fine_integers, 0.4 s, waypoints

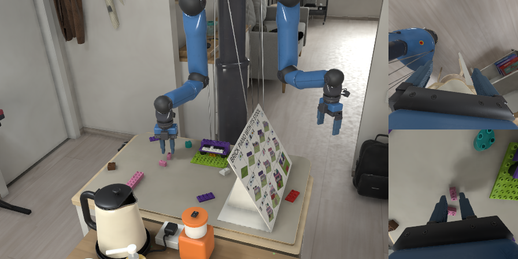R 325 -390 53, 0 0 -100, 23 97 0, 30. L 406 301 125, 1 0 -100, 98 20 1, 94. Base. Camera 1739 -419 938, -87 9 -49, 14 99 -6
32540,-38955,5327,3660,31175,0,3040,40617,30064,12527,19812,24364,99,9400,0,0,0

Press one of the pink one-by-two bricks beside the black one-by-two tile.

32526,-38760,3498,3799,31166,7,3040,40612,30066,12524,19811,24362,101,9400,2,-4,1
